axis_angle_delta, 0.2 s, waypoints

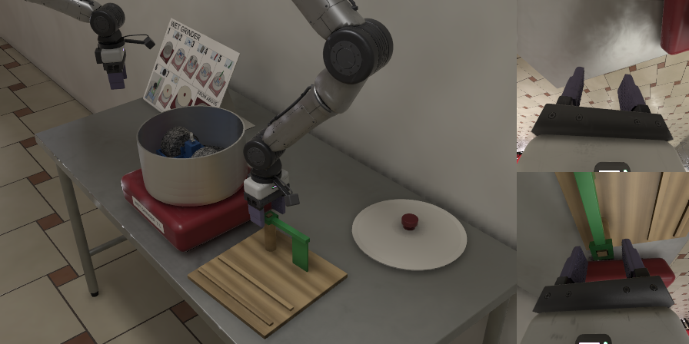R -10 -313 115, 0 0 -100, -93 37 0, 57. L 222 244 263, 0 0 -100, -86 -50 1, 56. Base. Camera -1054 -811 987, 75 37 -55, 42 -91 -4

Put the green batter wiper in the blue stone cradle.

right position: 0.0 -0.1 -0.4
left position: 0.0 0.0 0.0
base: 0.0 0.0 0.0
